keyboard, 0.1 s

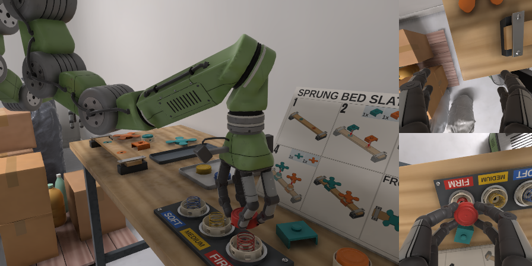R 71 265 485, 0 100 1, -44 -1 90, 27, tips 19 -20 147, 18 23 146, -18 24 146, -18 -21 146. L -546 259 1324, 0 100 0, 31 0 -95, 126, tips 18 74 147, 18 -74 147, -18 -74 147, -18 74 147. Base. Camera 347, -1 24 97, 100 3 0

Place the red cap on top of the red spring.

R> f4 s3 x15 middle 0 1 1 ring 0 -1 1
